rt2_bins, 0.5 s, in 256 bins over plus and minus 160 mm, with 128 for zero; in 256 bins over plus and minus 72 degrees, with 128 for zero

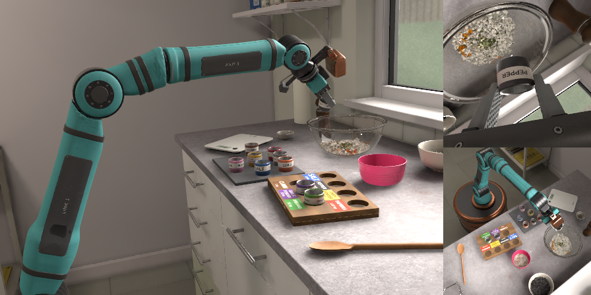R 964 -177 187, 71 8 -70, 29 88 39, 43. Camera -75 -1156 410, 52 81 -25, 83 -56 -7

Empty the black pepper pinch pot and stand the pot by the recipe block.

0 157 121 141 195 149 79 173
